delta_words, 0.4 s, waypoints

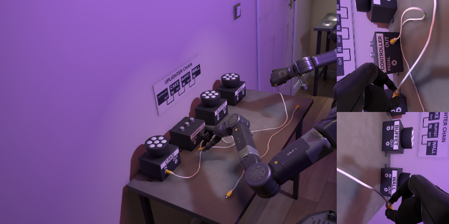R 463 819 1638, 1 70 71, -100 0 2, 2, tips 14 35 125, 16 58 127, 6 45 64, -10 43 57, -22 41 52. L 33 887 1241, -70 70 -16, 22 -1 -97, 2, tips 15 -35 124, 16 -58 126, 7 -45 63, -10 -43 56, -22 -41 51. Base. Camera 962, -7 48 87, 99 14 0

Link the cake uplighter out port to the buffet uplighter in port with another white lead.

R left 88 down 21 near 48 ccw 19 close 2t503512497i502488496m500500500r500500500l500500499 L left 25 up 1 near 29 cw 19 close 1t502482494i502518493m500500500r500500500l501501501 B500500500
